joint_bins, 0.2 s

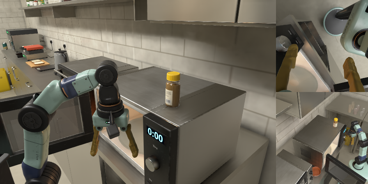R joints 79 1 70 0 110 -81, 99 -208 1109, 0 0 -100, -3 100 0, 100. Torso joints 658. Camera -350 -340 1468, 92 12 -37, 12 -99 -3

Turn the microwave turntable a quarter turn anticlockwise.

113 120 146 126 117 119 153 128
